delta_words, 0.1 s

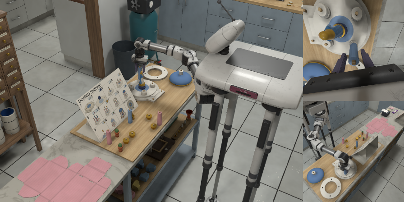R -78 1337 2091, 0 100 0, -96 0 27, 44. Base. Camera 1477, 0 61 79, 100 0 0

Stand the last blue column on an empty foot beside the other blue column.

R up 8 near 1
